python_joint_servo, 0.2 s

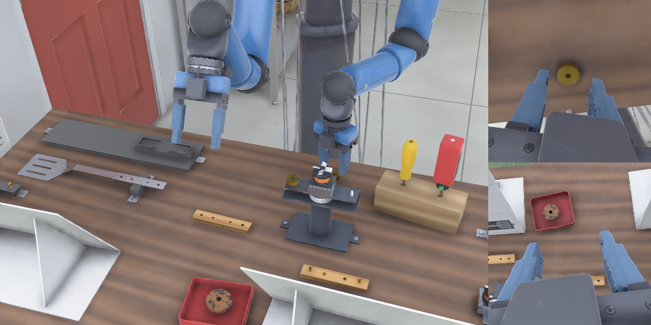R joints 25 22 124 0 -111 -2, 540 -428 320, 51 -24 -82, -39 -92 3, 66. L joints -50 9 93 0 -103 1, 349 -99 46, 0 0 -100, -75 -66 0, 46. Torso joints 804. Base. Camera 1454 -437 1009, -77 8 -64, 15 99 -5
right.servo_j([0.430, 0.380, 2.155, -0.005, -1.932, -0.041])
right.gripper.move(0.066)
left.servo_j([-0.865, 0.164, 1.627, -0.004, -1.790, 0.011])
left.gripper.move(0.046)
torso.move(0.804)
base.move(0.000, 0.000, 0.000)

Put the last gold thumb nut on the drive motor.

right.servo_j([0.431, 0.380, 2.154, -0.005, -1.931, -0.041])
left.servo_j([-0.860, 0.163, 1.561, 0.004, -1.727, 0.008])
